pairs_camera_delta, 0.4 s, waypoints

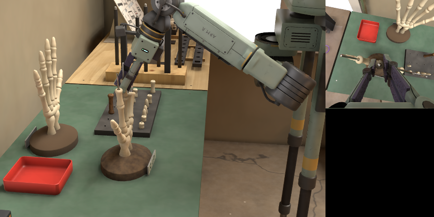R -102 -65 1245, -47 80 37, -5 -45 89, 17. Base. Camera 1491, 1 -92 -40

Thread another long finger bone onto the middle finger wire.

position x=+0 y=+0 z=+0 rotation rx=+0.0 ry=+0.1 rz=+0.0 grip=+15 | base forward=+0 left=+0 turn_left=+0.0
